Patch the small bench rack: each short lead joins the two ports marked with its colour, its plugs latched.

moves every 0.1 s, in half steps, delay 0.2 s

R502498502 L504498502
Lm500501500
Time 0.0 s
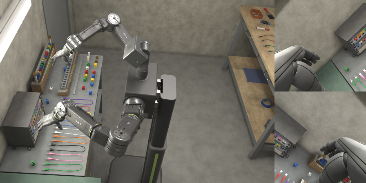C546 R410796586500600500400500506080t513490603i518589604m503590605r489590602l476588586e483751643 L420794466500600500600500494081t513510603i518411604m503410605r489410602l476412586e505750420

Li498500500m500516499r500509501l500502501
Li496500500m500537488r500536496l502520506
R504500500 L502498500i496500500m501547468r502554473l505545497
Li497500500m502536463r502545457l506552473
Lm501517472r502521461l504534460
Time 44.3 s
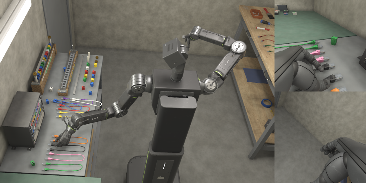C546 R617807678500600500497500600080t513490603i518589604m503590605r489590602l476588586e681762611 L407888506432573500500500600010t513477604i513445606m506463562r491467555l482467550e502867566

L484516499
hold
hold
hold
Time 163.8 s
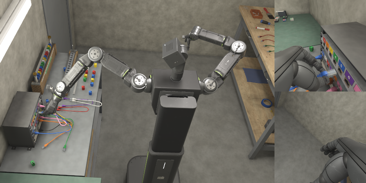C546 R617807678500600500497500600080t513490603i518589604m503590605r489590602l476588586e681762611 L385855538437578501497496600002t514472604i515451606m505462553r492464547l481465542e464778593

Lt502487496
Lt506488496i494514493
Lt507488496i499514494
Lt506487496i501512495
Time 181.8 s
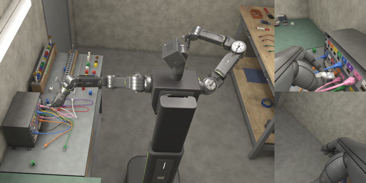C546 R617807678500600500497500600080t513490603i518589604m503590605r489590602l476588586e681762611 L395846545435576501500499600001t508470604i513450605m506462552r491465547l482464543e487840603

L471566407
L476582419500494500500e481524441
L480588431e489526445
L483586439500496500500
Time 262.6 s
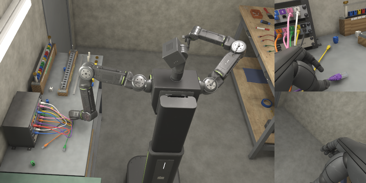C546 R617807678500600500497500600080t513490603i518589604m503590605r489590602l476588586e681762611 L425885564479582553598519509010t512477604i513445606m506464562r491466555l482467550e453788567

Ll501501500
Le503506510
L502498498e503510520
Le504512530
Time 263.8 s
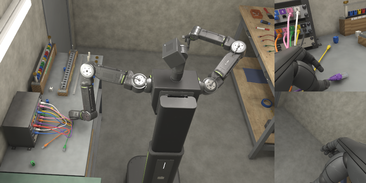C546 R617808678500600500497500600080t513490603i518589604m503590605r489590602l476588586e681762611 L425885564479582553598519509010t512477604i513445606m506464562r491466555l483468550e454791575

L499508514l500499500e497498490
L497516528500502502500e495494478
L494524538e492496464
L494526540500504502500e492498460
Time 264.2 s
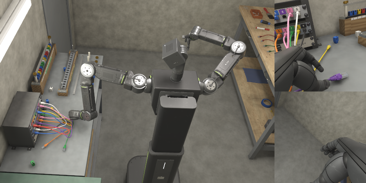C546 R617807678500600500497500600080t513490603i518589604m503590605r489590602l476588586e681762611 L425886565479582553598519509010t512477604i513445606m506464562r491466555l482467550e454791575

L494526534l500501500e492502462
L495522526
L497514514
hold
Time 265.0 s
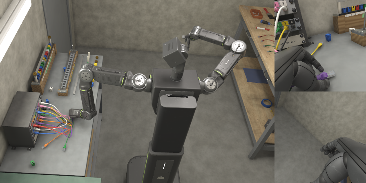C546 R617807678500600500497500600080t513490603i518589604m503590605r489590602l476588586e681761611 L423892573479582553598520507010t512477604i513445606m506464562r491466555l482467550e453792567

Lt500496501i501506500
Lt501499500i501504499
Lt501495499i501508498m500500498r500500499l501500498
Lt500494498i501509497r500500498
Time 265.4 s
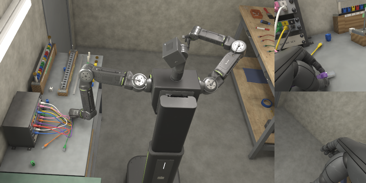C546 R617807678500600500497500600080t513490603i518589604m503590605r489590602l476588586e681761611 L423892573479582553598520507006t512474604i513449606m505464562r491466555l482467550e453792567

L500500498501498488500i501508498m500500497e502490502
L496500498503496476500r500500498l500500498
L494500498504496466500m500500498r500500498
L494500498504496462500
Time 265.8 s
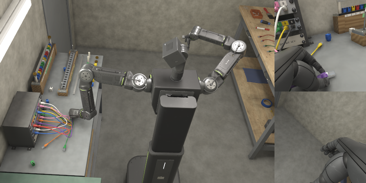C546 R617807678500600500497500600080t513490603i518589604m503590605r489590602l476588586e681762611 L423892573479582553598520507004t513474605i513451606m506464560r491466554l482467549e453791567

L494500498504494460500
L494500496504494460500e505476510
L494500496504494460500m500500499r500499499l500499499
L494500496502496464500
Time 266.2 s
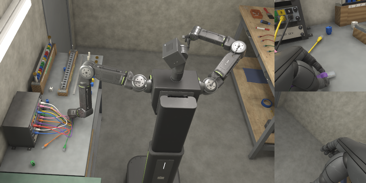C546 R617807678500600500497500600080t513490603i518589604m503590605r489590602l476588586e681762611 L422892573495583555600499510004t513474604i513450606m506463558r492466552l482467547e454787571

L496500496499498486500
L500500498499502510500
L504502500498504530500
L504502500496504538500
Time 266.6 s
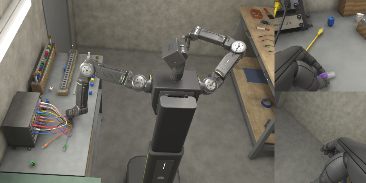C546 R617807678500600500497500600080t513490603i518589604m503590605r489590602l476588586e681762611 L422892573510582556597480512004t513474605i513451606m506463558r492465551l482466546e454785571

L504502498496502532500
hold
hold
hold
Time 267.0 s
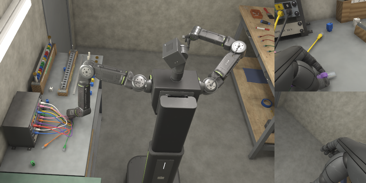C546 R617807678500600500497500600080t513490603i518589604m503590605r489590602l476588586e681762611 L422893573497584555599496510004t513474605i513452606m506463557r492465551l482466546e454787570

L500500498
hold
hold
L500500498502502500500t500491498i501509497
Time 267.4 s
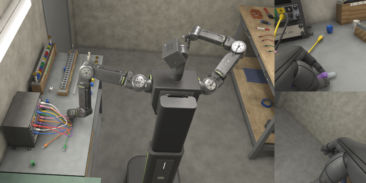C546 R617807678500600500497500600080t513490603i518589604m503590605r489590602l476588586e681762611 L422893573494584554599500510004t513474605i513452606m506463557r492465551l482466546e453788569

L500498498t501485495i503515494
L502486498502500500500t502477492i504522490m500499498r500500499l500500499
L506472496502498500500t501479493i503520491m500500497r500500498l500499498
L516452493504492500500t501487496i501514494
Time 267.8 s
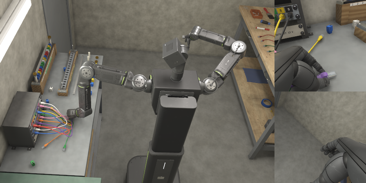C546 R617807678500600500497500600080t513490603i518589604m503590605r489590602l476588586e681762611 L421893573495584555600500510003t513474604i514452606m506463557r492465551l482466546e453788569

L525436489506486498500t501489497i501512496m500500498r500499498l501499498
L535418482510476497500m500499498r500499498l500499498
L541404478512468497500t502487496i502515495
L535400474512462497500t502484495i502517493
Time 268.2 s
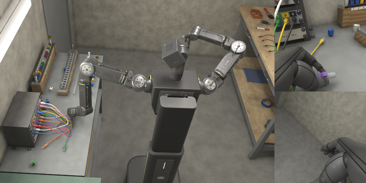C546 R617807678500600500497500600080t513490603i518589604m503590605r489590602l476588586e681762611 L422888572494583556599499512003t512473604i515452606m506463555r492465549l482465544e455784573

L520404471512458497500t502481494i502520492e536426538
L502412470508456498500t503479492i503522490e538428532
L488418469506452500500t503477491i505523489e540430528
L476426469504450500500t503477491i504524488
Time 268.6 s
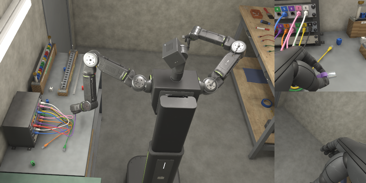C546 R617807678500600500497500600080t513490603i518589604m503590605r489590602l476588586e681762611 L428872569484580558595496531003t512473605i513452606m506462553r492464547l481465543e460773581

L468430470502450500500
L462436470502450500500
L458440470500450500500
L454446470500448502500
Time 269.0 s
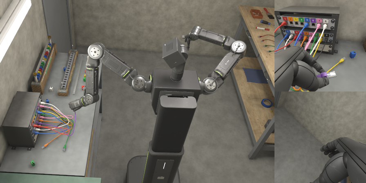C546 R617807678500600500497500600080t513490603i518589604m503590605r489590602l476588586e681762611 L425861564471578555585495552003t512473605i513453606m506462553r492464547l481465543e466762586

L452452470498448502500
L450460471500450500500
L448468473500452500500
L442478471500452500500
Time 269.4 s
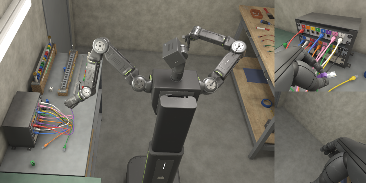C546 R617807678500600500497500600080t513490603i518589604m503590605r489590602l476588586e681762611 L417851559455578544565495576003t511473605i513453606m506462553r492464547l481465543e472755590

L438486471500452500500
L432494472500450500500
L430502470500450500500
L430508470498452500500
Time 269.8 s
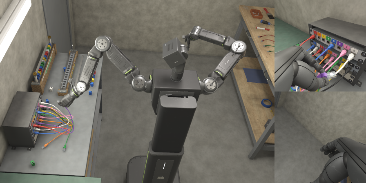C546 R617807678500600500497500600080t513490603i518589604m503590605r489590602l476588586e681762611 L407847554446578531543494590003t511473605i513453606m506462553r492464547l481465543e475756594

L432516472500454502500
L437522473500458502500
L443528475500462502500
L453528478500468500500
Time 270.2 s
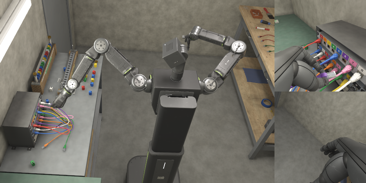C546 R617807678500600500497500600080t513490603i518589604m503590605r489590602l476588586e681762611 L395848549440578515517495598003t511473605i513453606m506462553r492464547l481465543e472765599

L465524482500476500500
L479516487500484500500
Lt503479492i504520491r500499499
Lt502486495i502513495m500500499
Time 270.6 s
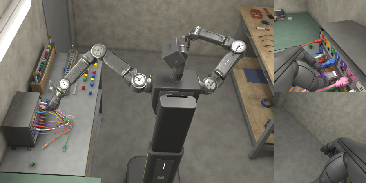C546 R617807678500600500497500600080t513490603i518589604m503590605r489590602l476588586e681762611 L387853545438578503498494600003t511473605i513453606m506462553r492464547l481465543e468778600

Lt502488496i502511496
hold
hold
L496498498504492500500t502488497
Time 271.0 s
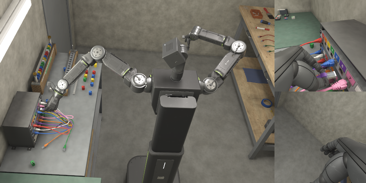C546 R617807678500600500497500600080t513490603i518589604m503590605r489590602l476588586e681762611 L385854545438578501495494600003t511473605i513452606m506462552r492463547l481465542e467781600

L490496497508486500500t502490497i502510496m500500501e494516496
L488496497508486500500i501509497r500501501e494516496
L488496499l501501501e496512496
Lt501491498m500500501e496506496
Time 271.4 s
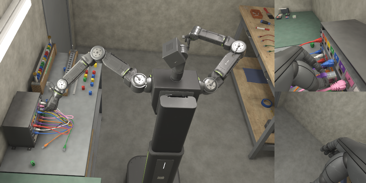C546 R617807678500600500497500600080t513490603i518589604m503590605r489590602l476588586e681762611 L385854545438578501493494600003t512473605i514452606m506462552r492463547l481465542e467782600

L498498498t501492498m500500502r500500501l501501502
Li502509497
Lr500500501
Lm500501501
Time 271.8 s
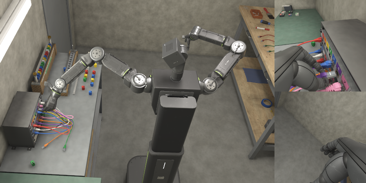C546 R617807678500600500497500600080t513490603i518589604m503590605r489590602l476588586e681762611 L383854545438578500488491599004t512473605i513452606m506462554r492464548l482466543e466783599

hold
Lt501492498r500501501
L502500498498498500500
L500500498i501508498l500500501
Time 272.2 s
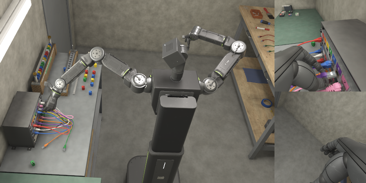C546 R617807678500600500497500600080t513490603i518589604m503590605r489590602l476588586e681762611 L383854545438578500488491599003t512473605i514452606m506463555r492464549l482466544e466783599

L498500500
L496498500
L494498498
L494498496
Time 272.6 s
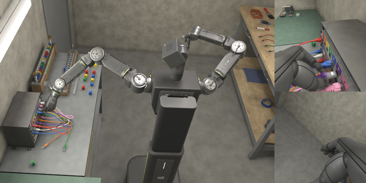C546 R617807678500600500497500600080t513490603i518589604m503590605r489590602l476588586e681762611 L383854545438578499487492599003t512473605i514451606m506463556r492465550l482466545e466784599

L492496496
L492496498498500500500
L490496501
L490496501t504492498i501511496
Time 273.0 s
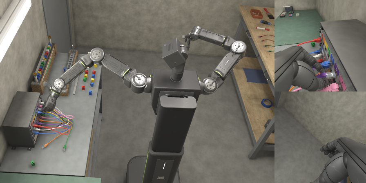C546 R617807678500600500497500600080t513490603i518589604m503590605r489590602l476588586e681762611 L382854545438578498487492599003t511473604i514451607m506463556r492465550l482466545e466785599

L502500500t504491498i501513496m500500499r499499499l500500499
Lt505492498i501513495
L504502500502500500500m500499498r500499498l500499498
Lt505491498
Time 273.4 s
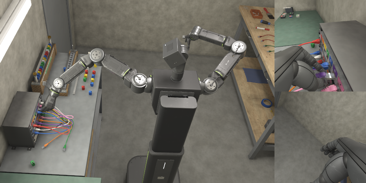C546 R618807678500600500497500600080t513490603i518589604m503590605r489590602l476588586e681762611 L381854544438578497487493599002t510472604i514451607m506463555r492465550l482466545e465786598

L500500498
hold
Lt504488496
L504500500t504486495i502513495m500500499
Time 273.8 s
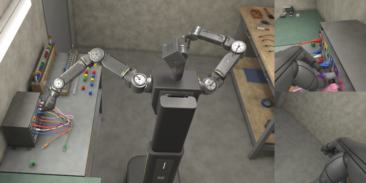C546 R617808678500600500497500600080t513490603i518589604m503590605r489590602l476588586e681762611 L381854545438579498487492599003t511473605i513452606m506462554r492464548l482465543e466785599

L510500499t504485495i502514495r500499499
L514498499500496500500t504486496
L514498499500488500500t503490498i502511497
L508496500500486500500t501493499i501508498m500500501r500501500
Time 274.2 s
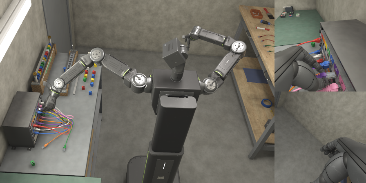C546 R617807678500600500497500600080t513490603i518589604m503590605r489590602l476588586e681762611 L382854545438579498487492599003t512473604i513452606m506462553r492464548l482465543e466785599

L502496500t500493498m500501502r500501501l500501501
L498498500r500501502
L498498498m500501502l501501502
hold
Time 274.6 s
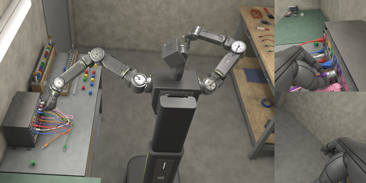C546 R617807678500600500497500600080t513490603i518589604m503590605r489590602l476588586e681762611 L383854545438579495481492598004t513473605i513451607m506462554r492464547l482465543e466786600

hold
hold
L506498498
L510500499
L510500499496506500500
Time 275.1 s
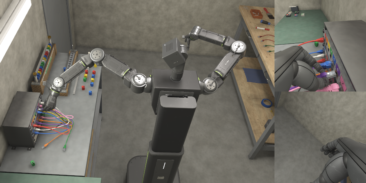C546 R617807678500600500497500600080t513490603i518589604m503590605r489590602l476588586e681762611 L382854545439579494480492598003t512473605i513451607m506463556r492465549l482466545e466787600

L508500500490512501500
L506500498486516501500
L504500498486516501500
L500500496490512501500
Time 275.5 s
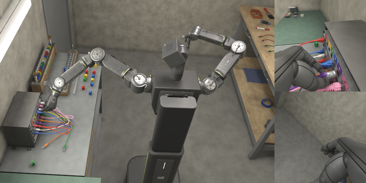C546 R617807678500600500497500600080t513490603i518589604m503590605r489590602l476588586e681762611 L383854545438579494483494598003t512473605i513451607m506463556r492465549l482466545e467787601

L496498498t499493498r500500501
L496498498
hold
hold
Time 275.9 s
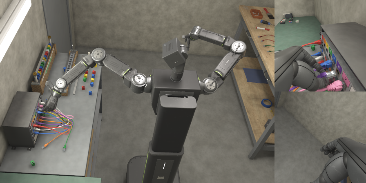C546 R617807678500600500497500600080t513490603i518589604m503590605r489590602l476588586e681762611 L383855545438578494490500600003t512473605i513451607m506463556r492465549l482466545e468788603

hold
hold
L502498498504494500500
L500496496508488500500
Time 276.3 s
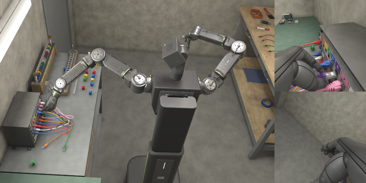C546 R617807678500600500497500600080t513490603i518589604m503590605r489590602l476588586e681762611 L383855545438578494491500600003t511473605i513451607m506463556r492465550l482466545e468789602

L498496496
L496496496
L494498498
L494498498
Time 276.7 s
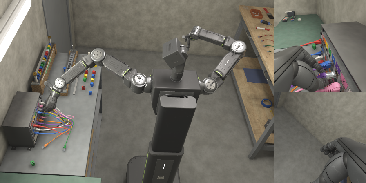C546 R617807678500600500497500600080t513490603i518589604m503590605r489590602l476588586e681762611 L382854545438578493486497599003t511473605i513451606m506463556r492465550l482466545e467788601

L492496498500498500500
L492494498
L492494498498500500500
L494496498
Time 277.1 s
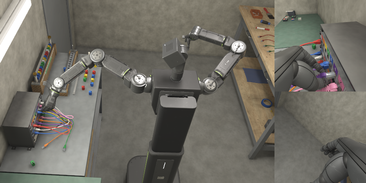C546 R617807678500600500497500600080t513490603i518589604m503590605r489590602l476588586e681762611 L381854545438578493485497599003t511473604i513451607m506463556r492465550l482466545e466789601

L496496498498500500500
hold
L500498500
hold
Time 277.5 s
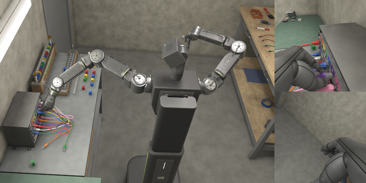C546 R617807678500600500497500600080t513490603i518589604m503590605r489590602l476588586e681762611 L380854545438578492485498599003t510473604i513451607m506463556r492465550l482466545e466789600

hold
Lt502491498i502512496
L498498498t503487496i503516493r499500499l500500499
L496498498t504483494i504521491m500499499r499500498
L492498498t504480493i504522490m500499498l500500498
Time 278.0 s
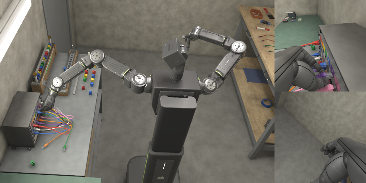C546 R617807678500600500497500600080t513490603i518589604m503590605r489590602l476588586e681762611 L380854545438578492485498599003t510472604i513451607m506463556r492465550l482466545e466790600

L490498499t504482494i504520492r500499498
L488498499t502489497i502513495m500500498l500499499
L488498499t503487496i503516494
Lt504485495i503518493
